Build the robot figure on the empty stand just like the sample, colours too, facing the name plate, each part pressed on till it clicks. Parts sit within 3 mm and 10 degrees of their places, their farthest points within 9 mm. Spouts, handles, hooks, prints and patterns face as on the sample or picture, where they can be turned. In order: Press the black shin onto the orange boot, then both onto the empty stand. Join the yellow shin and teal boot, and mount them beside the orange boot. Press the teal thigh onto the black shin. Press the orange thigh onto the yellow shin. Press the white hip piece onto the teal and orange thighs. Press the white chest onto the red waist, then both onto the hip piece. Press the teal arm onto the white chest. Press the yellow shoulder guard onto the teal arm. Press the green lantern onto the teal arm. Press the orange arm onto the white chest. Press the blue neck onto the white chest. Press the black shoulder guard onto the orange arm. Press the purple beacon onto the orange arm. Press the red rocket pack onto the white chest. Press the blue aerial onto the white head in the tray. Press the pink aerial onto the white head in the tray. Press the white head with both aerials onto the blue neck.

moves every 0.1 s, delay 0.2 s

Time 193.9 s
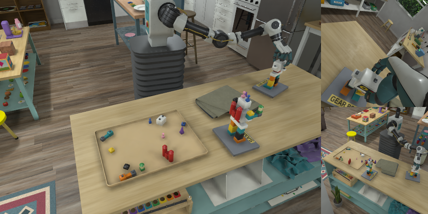C538 R685652561500600501560501420057t515510624i524582625m506583625r490540565l479539559e592625590

R495466499501498500500
R490468497503494500500
R482479495505488500500
R475491496505484500500
R473494499504481499500
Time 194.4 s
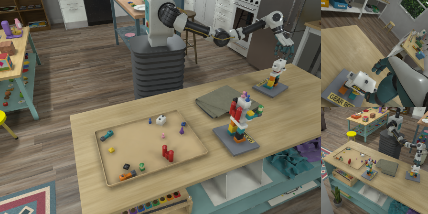C538 R681640560500600504567503426057t515511624i524582625m506582625r490540566l478539559e593625586

R473495503502481499500
R473495505500481499500
R473495508499481499500
R473495510498480500500
R473496510497481500500
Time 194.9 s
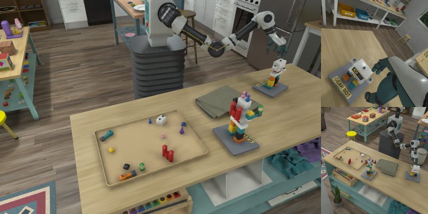C538 R668638561500600507588503452057t515511624i524582625m506582625r490540566l478539559e584638575

R475496510497483500500
R477497509497485500500
R479497509497487500500
R484497507498490500500
hold
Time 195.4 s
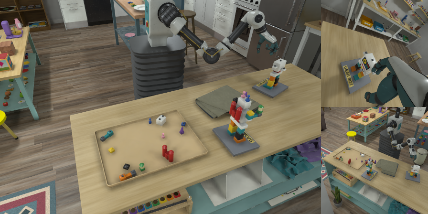C538 R657637565499600500598501479057t515511624i524582625m506582625r490540566l478539559e577645568

hold
R499499501
hold
hold
Rt500498501i499504501m499495498
Rt500491501i497511501m499482489
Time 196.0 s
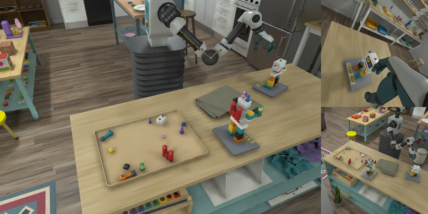C538 R655637566499600500599501483057t515511624i524582625m506582625r490540566l478539559e576645567

Rt500483500i494519499m499468472
Rt500481498i494519497m500467460
Rt500485498i494513497m502480462
hold
hold
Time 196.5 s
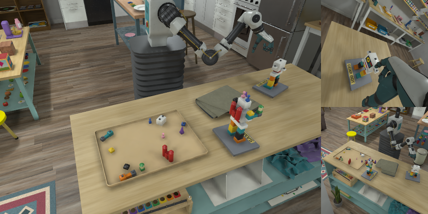C538 R655637566499600500599501483069t515491624i517604624m506545585r490540566l478539559e576645567

Rm500500496
Rm500500498
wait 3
B499499499
B495498494
B488495487
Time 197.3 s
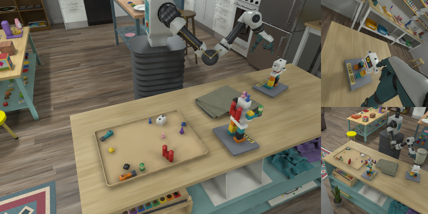C538 R655637566499600500599501483072t515488623i515606623m506544574r490540566l478539559e576645567

B481492479
B475489472
B469487465
B464484460
B459483455
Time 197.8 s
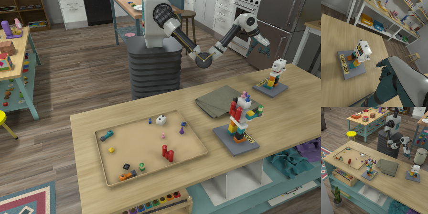C538 R635637542499600500596501473072t515488623i515606623m506544574r490540566l478539559e559645553

B455482451
B451481446
B450480444
B447479441
B446479440
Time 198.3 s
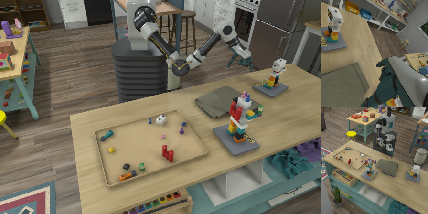C538 R596637508499600500590501457072t515488623i515606623m506544574r490540566l478539559e521645530

B447479442
B449479443
B451480445
B453481448
B457483452
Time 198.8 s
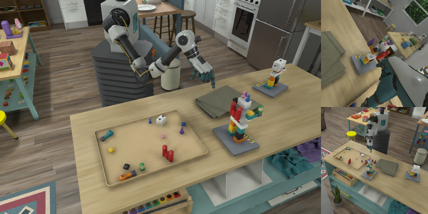C538 R540637474499600501578501438072t515488623i515606623m506544574r490540566l478539559e471645513

B460484456
B465486461
B471488468
B477490474
B484492482
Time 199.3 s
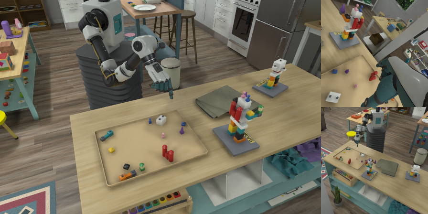C538 R495637459500600501568501426072t515488623i515606623m506544574r490540566l478539559e434645508

B491495489
hold
hold
hold
hold
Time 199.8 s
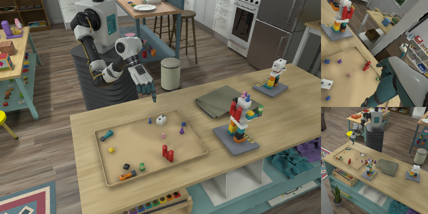C538 R485637456499600501565501424072t515488623i515606623m506544574r490540566l478539559e425645507

hold
hold
hold
hold
hold
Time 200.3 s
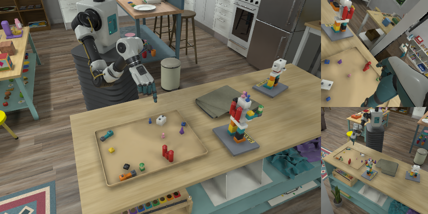C538 R485637456499600501565501424072t515488623i515606623m506544574r490540566l478539559e425645507

hold
hold
hold
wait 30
R495508500501493504500t500513501i500489502
R491518499502487507500t500515501
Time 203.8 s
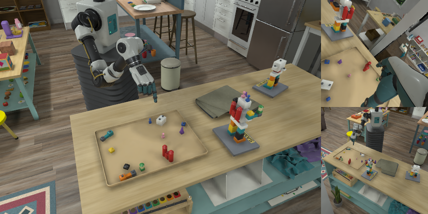C538 R485637456499600501565501424072t515488623i515606623m506544574r490540566l478539559e425645507

R488524498503483509500t500508501i500490501
R488525498504482509500t500505500i500494500
R489524498504482509500t500506501i500494501
R488524498504483509500t500518500i500484501m500500497r500500498l501501498
R486523499504482507500t500501500i500499500m500499500r500500501l501500500
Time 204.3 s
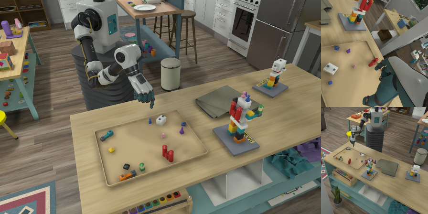C538 R479649454484599504582515444051t515502625i515592625m506544574r490540566l478539559e417645504

R484523499504482506500t500496499m500500501r500500501
R483522499505482506500r500500501l500500501
R483522499505482506500
R482521500506481505500
R481520500506481503500
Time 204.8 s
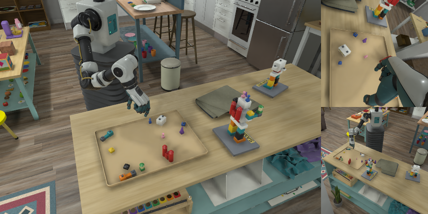C538 R471661453471596505592529474049t515503624i515591625m506544574r490540566l479539559e410645501

R480519500506482502500
R479519500507482501500
R478518501507482500500
R478516501507482499500
R477515501507482498500
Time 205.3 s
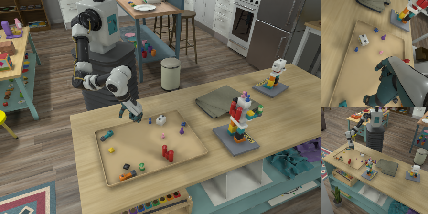C538 R461672453466594505594533508049t515503624i515591625m506544575r490540566l479539559e400643498

R477513501508482496500
R476513501508483495500
R476511501508483494500
R476510502507483493500
R476508502507484491500
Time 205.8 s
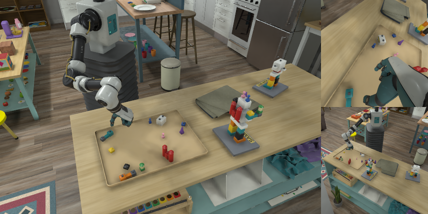C538 R448680453472596508587522544050t515503624i515591625m506544575r490540566l479539559e391639495

R476506501507485489500
R477504500507486488500
R478501500506487487500
R479499500505488485500
R481497499504489484500
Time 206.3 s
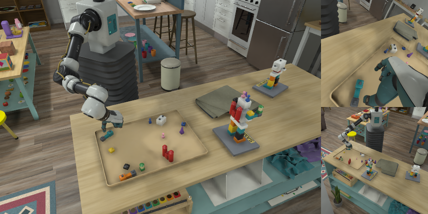C538 R439684453486598513576502564050t515503624i515591625m506544575r490540566l479539559e382633492

R482497499503491483500
R485498498501493485500
R488500498500495487500
R493507499500497492500
R497512501
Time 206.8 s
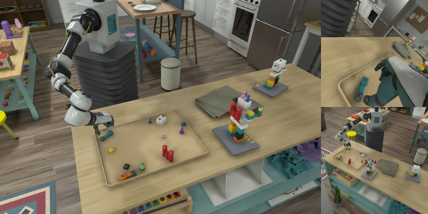C538 R431684451511598516564481575050t515503624i515591625m506544575r490540566l479539559e375627491

R500510502
R500503502
hold
hold
hold
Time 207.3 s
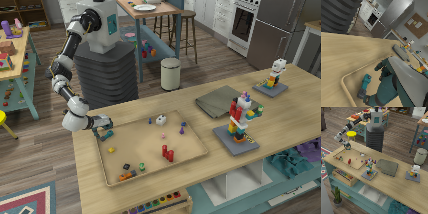C538 R431688451514598517562479575050t515503624i515591625m506544575r490540566l479539559e376629492

R499506503
R499513503
R499517503500501500500
R499515502
R499509503
R500502502
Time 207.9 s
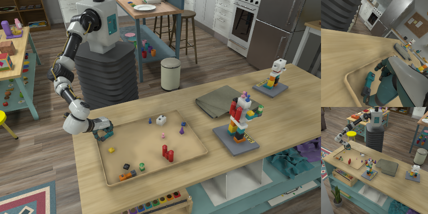C538 R430694452514598517563478575050t515503624i515591625m506544575r490540566l479539559e378633493

hold
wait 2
Rt500507500i500495500
hold
Rt500507500i500495500
Rm500500499
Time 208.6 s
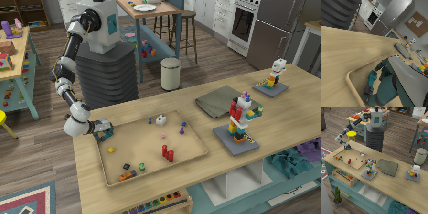C538 R430695452514598516563479575045t515506624i515589625m506544575r490540566l479539559e379633493

Rt500508500i500491500m500500497r500500498l500500498
Rt500509500i500491500r500500497
Rt501512500i501487500m500500497l501500497
Rt501514500i501486500m500500497r500500497
Rt501515499i501485499m500500497r500500497l501501498
Rt501516499i501484499m500500497l500500498
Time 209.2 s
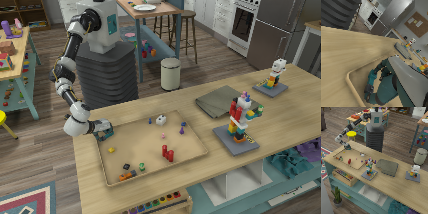C538 R430695452514598517563478575040t515509625i515586626m506544570r490540562l479539556e379633493

Rt500517499i501483499m500500497r500500497l500500498
Rt500518498i501482499m500500497l500500498
hold
Rt501519498m500500497r500501498l500501498
hold
hold
Rt501518498i502481498m500501498r500501498l500501499
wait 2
Rr499501499l500501499
hold
